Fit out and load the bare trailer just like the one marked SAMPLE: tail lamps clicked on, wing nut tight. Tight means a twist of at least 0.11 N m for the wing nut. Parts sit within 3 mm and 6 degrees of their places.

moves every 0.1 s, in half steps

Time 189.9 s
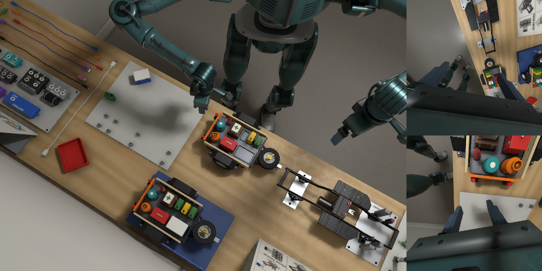C571 R494796378501600500481500402055e436728424 L597726325500600499411500454110e649685377

R391502572501474501500
R391500572500476500500
R390500573500476500500
R390502573501474501500
R390502573501474501500
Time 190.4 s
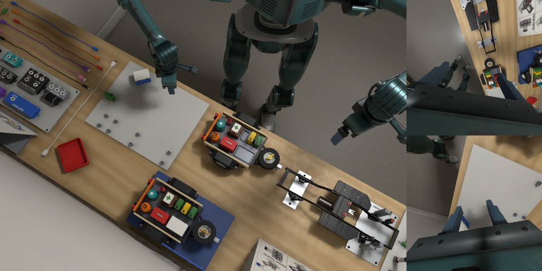C571 R464797397500600500504500400055e430722460 L597726325500600499411500454110e649685376

R391508572500474500500e518478612
R392522570500476500500
R406546561500478500500
R421566553501482501500
R450568533499488501500
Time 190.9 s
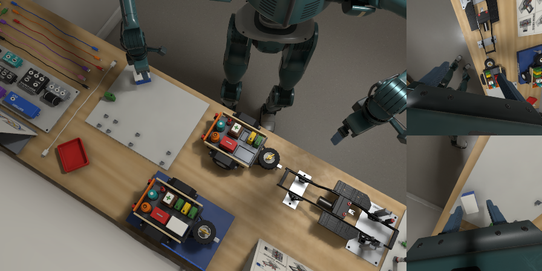C571 R438805414500600501524500403055e434717481 L597726325500600499411500454110e649685377

R477556514
R495532503
R499512501501500501500
R500500500
hold
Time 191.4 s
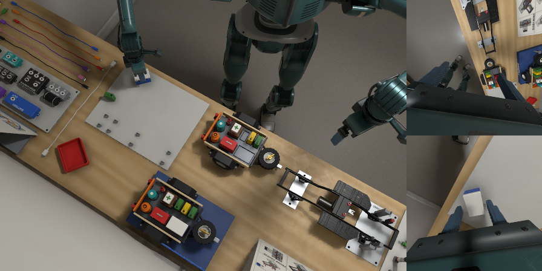C571 R435813416499600500527501404055e434717478 L597726325500600499411500454110e649685377

R501502499
R500514497
R499528499
R500530500
R500524500
